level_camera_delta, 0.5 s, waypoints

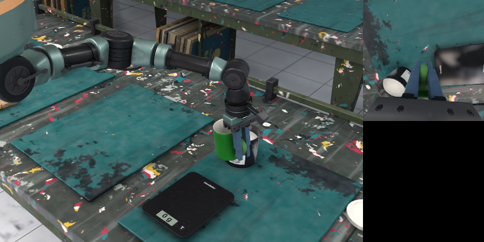R 158 695 924, 13 99 1, -84 12 -53, 14. Camera 1651, -1 54 84, 100 1 0

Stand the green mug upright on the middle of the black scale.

R424553434498477515486
